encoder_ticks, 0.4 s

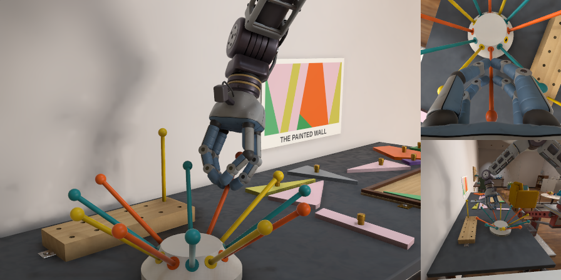R joints 104 49 84 25 64 -49, 227 -589 120, 42 16 -89, 35 -94 0, 0, tips 18 -6 146, 18 7 146, -18 10 146, -18 -10 146. Torso joints 429. Base. Camera 758 -49 326, -67 -72 -18, -74 68 0
3227,2608,3009,2327,2779,1494,0,18,-6,146,18,7,146,-18,10,146,-18,-10,146,429,0,0,2048

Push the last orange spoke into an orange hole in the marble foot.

3214,2611,3032,2338,2752,1491,0,18,-3,145,18,4,144,-18,5,144,-18,-5,144,429,0,0,2048
